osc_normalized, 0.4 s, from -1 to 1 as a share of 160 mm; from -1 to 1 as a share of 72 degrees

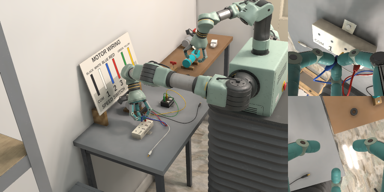R 464 -339 190, 33 -10 -94, -70 -69 -17, 60, tips 0 -37 139, 33 19 140, -33 19 139. L 529 146 58, -41 38 -83, 61 -56 -56, 7, tips 0 11 132, 10 -6 132, -11 -5 132. Base. Camera -302 1339 1076, 48 -71 -52, -86 -51 -9

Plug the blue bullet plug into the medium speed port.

[0.000, 0.000, 0.000, 0.000, 0.000, 0.000, 0.16, 0.000, 0.000, 0.000, 0.000, 0.000, 0.000, 0.000, 0.000, 0.000, -0.004, -0.001, -0.063, 0.000, 0.000, 0.000, 1.00, 0.000, 0.000, 0.000, 0.000, 0.000, 0.000, 0.000, 0.000, 0.000, 0.000, 0.000, 0.000]
